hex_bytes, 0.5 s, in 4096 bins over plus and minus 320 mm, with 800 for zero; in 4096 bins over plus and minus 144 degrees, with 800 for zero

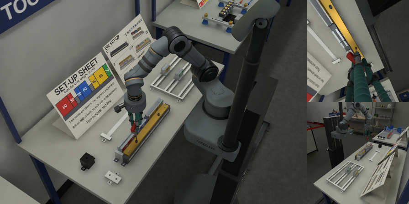R -77 1243 1006, 1 100 -1, 95 -1 -32, 27. Base. Camera 2295, 0 73 68, 100 0 0

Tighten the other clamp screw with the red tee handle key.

8127EE7FA7FF80A47DDDE800800800
